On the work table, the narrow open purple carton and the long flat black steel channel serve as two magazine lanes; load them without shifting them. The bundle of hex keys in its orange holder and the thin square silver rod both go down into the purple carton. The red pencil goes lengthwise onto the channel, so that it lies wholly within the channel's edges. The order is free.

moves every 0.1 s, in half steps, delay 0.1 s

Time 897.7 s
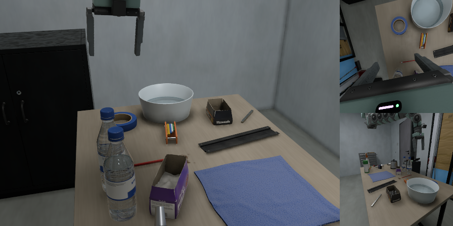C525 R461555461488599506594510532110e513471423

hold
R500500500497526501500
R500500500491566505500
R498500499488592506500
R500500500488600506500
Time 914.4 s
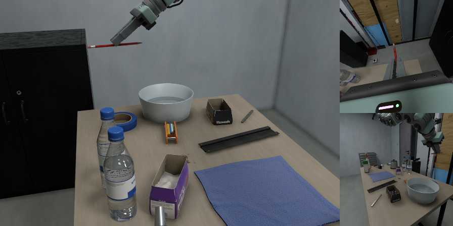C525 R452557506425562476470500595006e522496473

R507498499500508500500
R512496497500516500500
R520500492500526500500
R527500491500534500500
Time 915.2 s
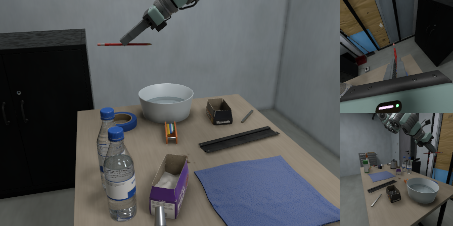C525 R461557505422562502502500600006e513503450

R536512489500540500500
R538514489500540500500
R539514492500540500500
R540516490498540499500
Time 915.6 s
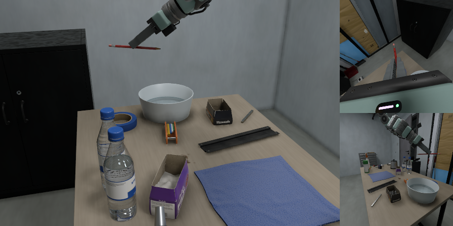C525 R469559503425562524530500595006e508505434

R538516489498540499500
R540518490501542498500
R541518488500542500500
R544520488501542498500e475496435
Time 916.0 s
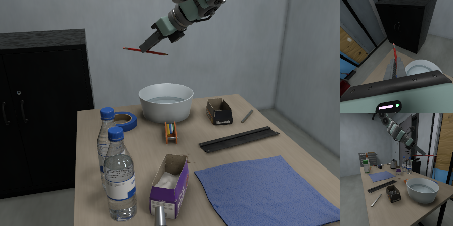C525 R477562501435562543555500583006e502504421

R545520490501540498500e483504432
R544520488500540500500e484502437
R544520488500542500500e485504438
R543522485498542499500e483496439
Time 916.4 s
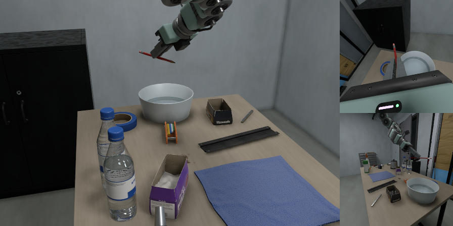C525 R487566499449562560577500564006e499504408

R544522486501542498500e482498445
R544522488501542498500e486500447
R543526483501542498500e482500454
R545524484500542500500e475490468
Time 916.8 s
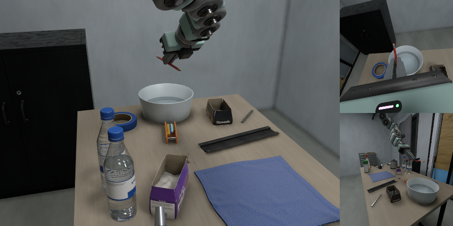C525 R497570496469562572592500540006e496504397

R547524485500542500500e473488478
R549524486499542497500e474490485
R546528482498540499500
R545528479498540499500
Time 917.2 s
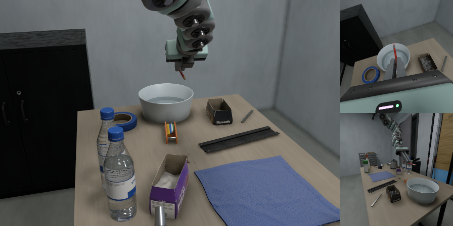C525 R507575494491562578599500511006e492503392

R547528480498542499500
R544530481498542499500
R544530481498540499500
R547530480498540499500
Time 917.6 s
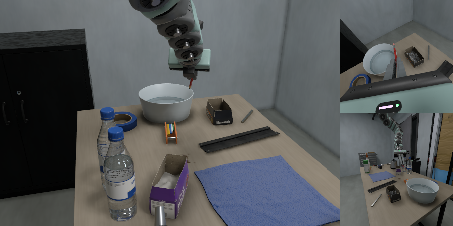C525 R516581490514562577598500482006e488504391

R545532479500540500500
R546534478500542500500
R547536476497542501500
R546536478497540501500
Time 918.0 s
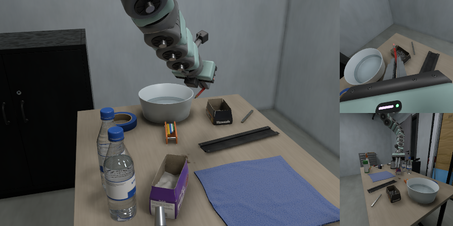C525 R527588486535561571589500455006e485507393

R546538478497540501500
R544540477497540501500
R543542479497540501500
R547546476497540501500
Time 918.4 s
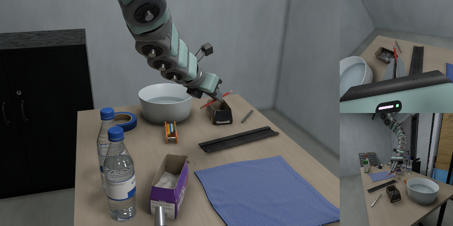C525 R536596481554562557573500431006e485512400

R542550476499540502500
R543550479499536502500
R535544481498530504500
R527532486498522504500
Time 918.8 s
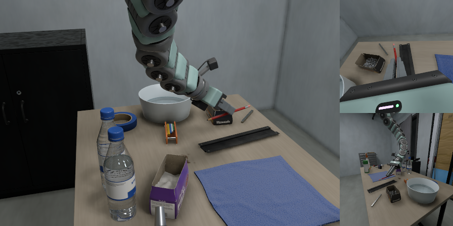C525 R546606476568561541551500414006e490519410

R511518492497512501500
R504506497
hold
hold
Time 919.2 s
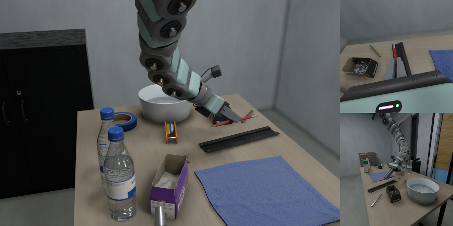C525 R550610474572562533542500409006e494521415

R507518499501500503500
R517538497500500504500
R524550496497498505500
R523554493
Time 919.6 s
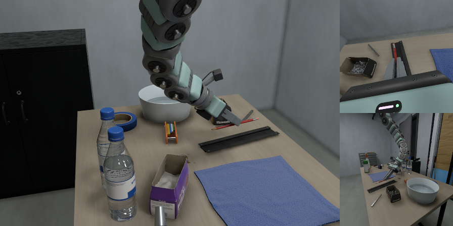C525 R551614474571562533542500409006e497523416

R513548495497500505500
R507534499498500504512
R498518499
hold
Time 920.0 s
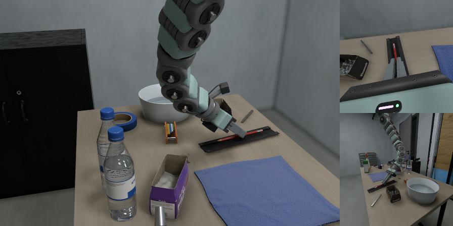C525 R555624473570564532542500409006e508529421

R499502497
hold
hold
hold
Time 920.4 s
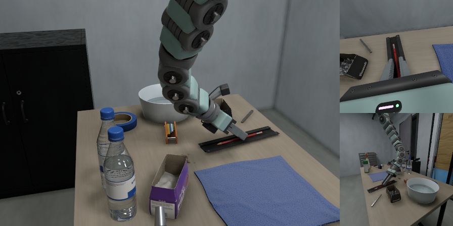C525 R555624473569565532542500409018e507529421

hold
R492480498500500500540
R484460497500496500540
R466452493500484500540
R459452494501472498540
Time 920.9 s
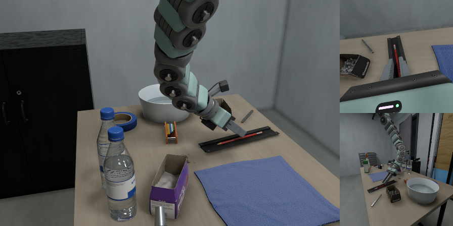C525 R552619473568566533544500410018e498525413

R449460491501464498540
R448468493501462498533
R446476492501462498500
R441480494501460498500
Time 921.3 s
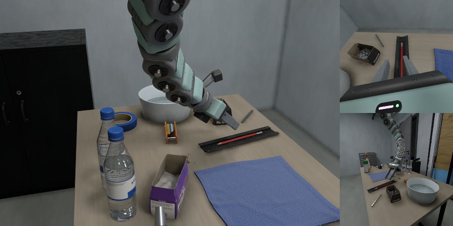C525 R543612471559566547563500422047e491520402

R443482495501460498500
R444486493501460498500
R440490491502460501500
R440492491502462501500
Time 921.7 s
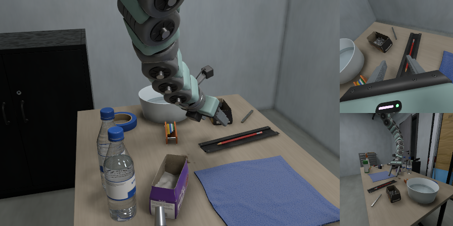C525 R529608469541566562584499445062e491518385

R439492493500462500500
R441492494500462500500
R438496490500460500500
R437500488502460501500
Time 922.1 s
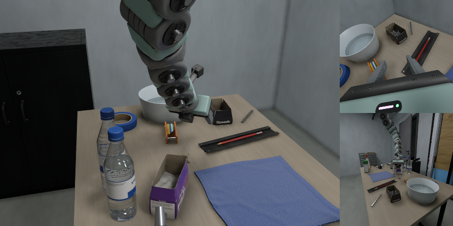C525 R518607468525567570594500467062e494517378

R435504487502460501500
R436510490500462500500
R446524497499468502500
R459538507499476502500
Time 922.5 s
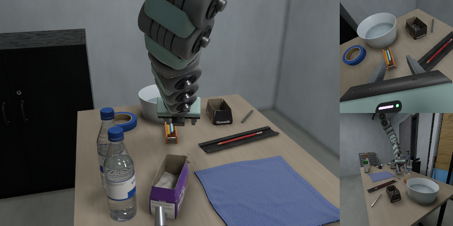C525 R504608465504567574600499495062e502519370

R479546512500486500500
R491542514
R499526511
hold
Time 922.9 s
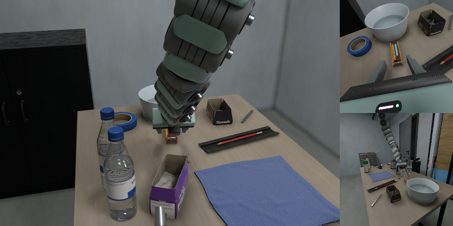C525 R499616467496567574600499506062e510527375

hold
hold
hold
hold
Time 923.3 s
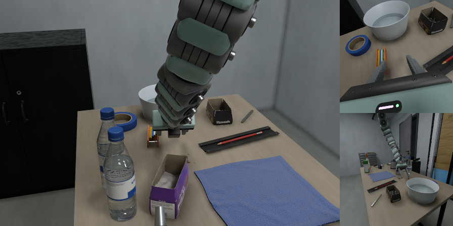C525 R499617467496567574600500506062e511527376

hold
R487488494497500501500
R473480487496502500500
R450486479491504500500
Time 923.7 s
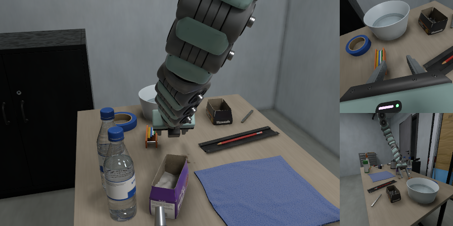C525 R497615467496568573600500506062e506524375

R438502473489502499500
R441512479491502500500
R462520486
R482514496498500499500
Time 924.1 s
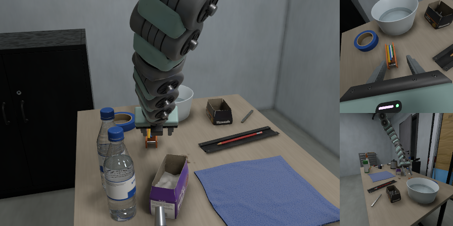C525 R487616462497572569600500504062e497520376

R495506497
hold
hold
hold
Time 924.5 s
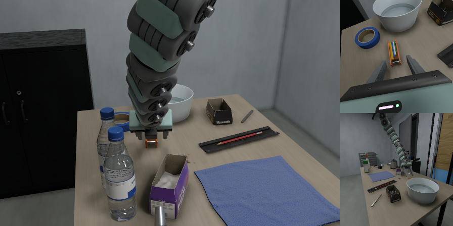C525 R485618462498573569600499504062e496521377

R496514505
R491528509e505518527
R493532510e508520530
R496528503e510516525
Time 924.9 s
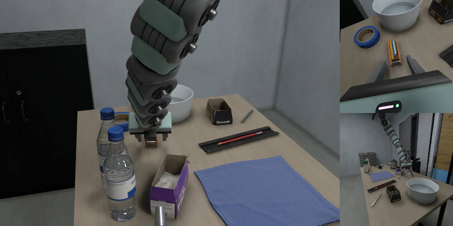C525 R484620463498572569600499504062e497523380

R500516504e508510515
R498506499497500501500e502502505
Re498498499
R500500500499500502460
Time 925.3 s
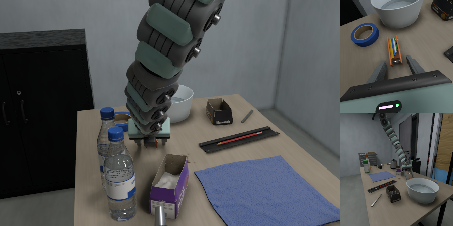C525 R483624463498573569600500504062e499526383

R500502500500500500460
R500500500500500500460
hold
R500500500500500500460
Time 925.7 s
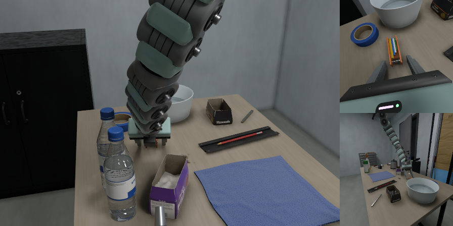C525 R483624464498573568600500503057e499526383

R501500498500500500460
R501500498500500500460
R500500500500500500464
hold
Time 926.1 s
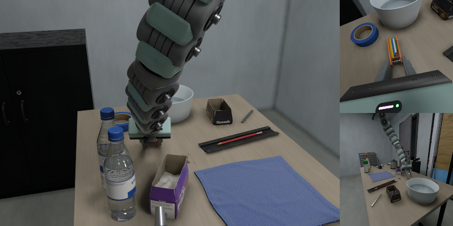C525 R483624463498573568600500503036e499526383

hold
R500484500
R498466499
R498446499
R500430504
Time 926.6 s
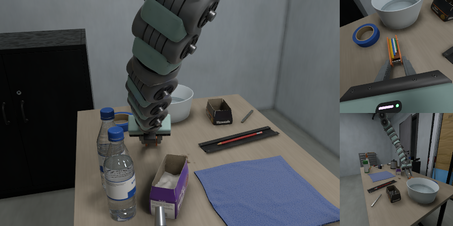C525 R483621463497574567600500504036e496523381

R501426503
R501430503
R500446504
R499464502
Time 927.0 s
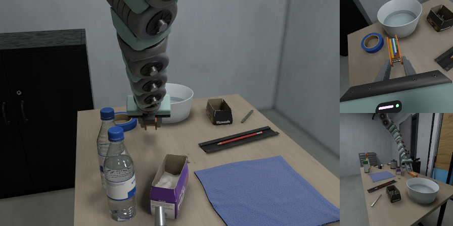C525 R483605463497574567600500504036e486509376

R498482504
R501492503
hold
hold
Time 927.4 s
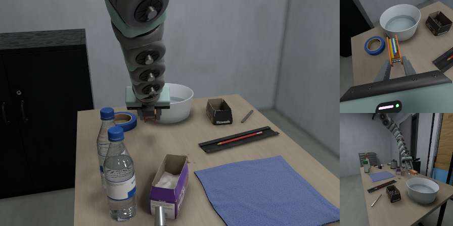C525 R483602463498573568600500504036e485507375

hold
B499496500
B499486500
B500472500
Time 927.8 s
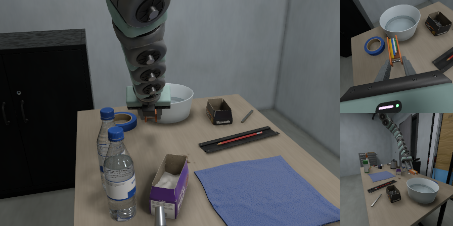C525 R484602463498573568600500503036e486507375

B500458500
B500448500
B500443500
B500443500
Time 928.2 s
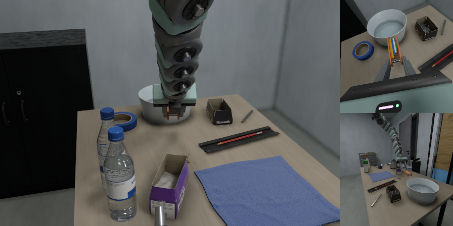C525 R503602468498573568600500503036e502507379

B499448500
B499457500
B500469500
B500483500
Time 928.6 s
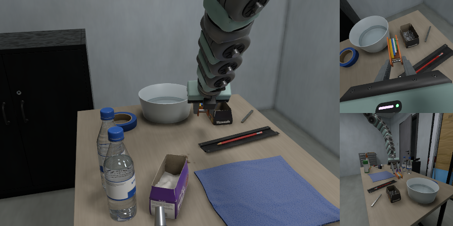C525 R524602473498573568600500504036e525507384

hold
hold
hold
hold
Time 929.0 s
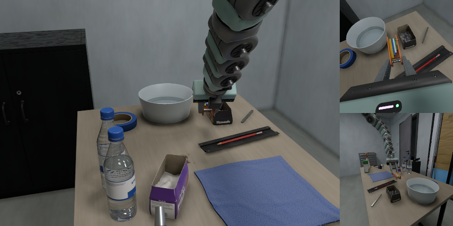C525 R526602474498573568600500503036e529507385

hold
R498494495500492500500
R494490490500484500500
R493486483500474500500
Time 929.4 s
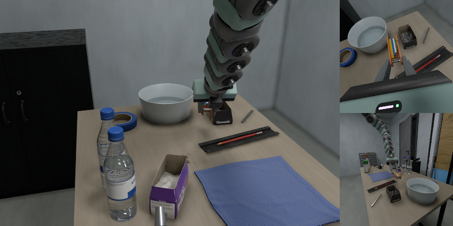C525 R526601473494574567600500509036e530506384

R486486478500466500500
R490486475502462501500
R487486476502462501500
R488486474501462498500
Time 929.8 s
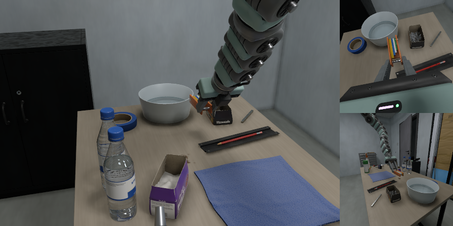C525 R524598468478574564595500532036e536507380

R487488476501462498500
R489490472500460500500
R490490475500460500500
R488490474500462500500e555522495
